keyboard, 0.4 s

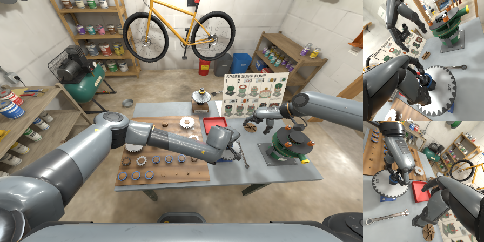R 357 500 377, 0 100 0, -80 0 60, 52, tips 17 0 124, 28 93 125, 6 44 75, -13 40 67. L 233 570 325, 7 99 8, -72 11 -68, 21, tips 17 -20 108, 26 -71 110, 6 -45 64, -14 -43 56. Base. Head 0 50. Camera 708, 0 77 64, 100 0 0

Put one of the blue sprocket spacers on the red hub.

R> x1 L> a1 f6 s1 k2 j3 x15
